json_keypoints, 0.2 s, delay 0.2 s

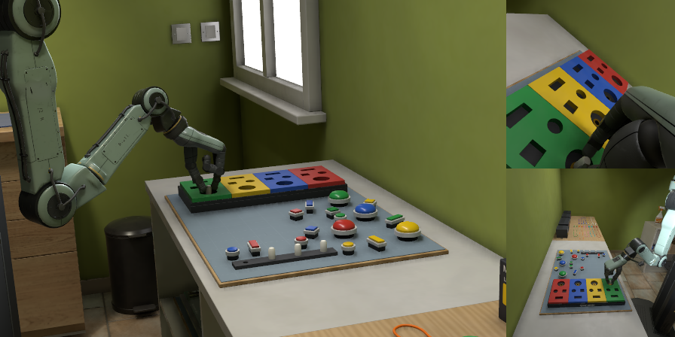R 392 291 72, 5 2 -100, 91 41 5, 3, tips 19 40 149, 21 71 151, 8 54 76, -13 52 67. Base. Camera 678 -1611 572, -9 97 -24, 100 8 -5
{"arm": {"points": [386.3, 289.2, 191.5, 381.5, 286.5, 71.1, 402.6, 295.9, 72.2], "thumb": [19.0, 40.2, 148.7], "index": [21.3, 71.0, 150.7], "middle": [8.1, 53.8, 76.1], "ring": [-13.3, 52.1, 67.1]}, "base": [0.0, 0.0, 0.000]}

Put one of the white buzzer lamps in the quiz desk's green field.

{"arm": {"points": [386.2, 289.2, 191.5, 377.6, 284.7, 70.9, 406.4, 297.6, 72.5], "thumb": [19.5, 34.0, 148.4], "index": [20.3, 78.1, 149.7], "middle": [8.1, 54.3, 78.6], "ring": [-13.3, 51.2, 70.1]}}
